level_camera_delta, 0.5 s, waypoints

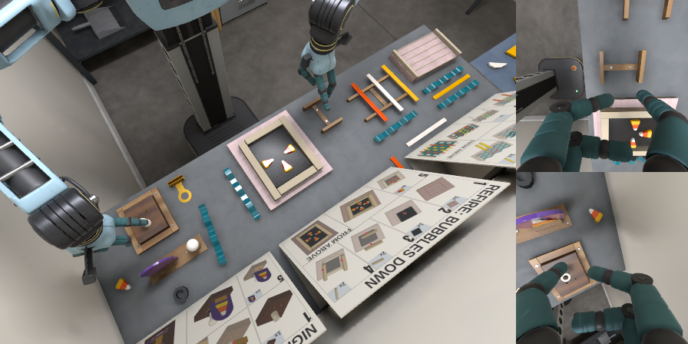R -355 574 30, -34 94 -10, -90 -35 -25, 28, tips 18 -53 132, 19 -8 117, -19 -21 86, -19 -92 115. L 145 597 461, 1 100 0, 52 -1 -85, 31, tips 18 53 131, 19 6 119, -19 21 85, -19 92 115. Base. Camera 739, -1 95 31, 100 1 0

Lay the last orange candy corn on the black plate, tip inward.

R509505491463585479500t500500500i500500500m500500499r500500501 L500500500500500500499t500499500i500500500m500500500r500499500 B500500500
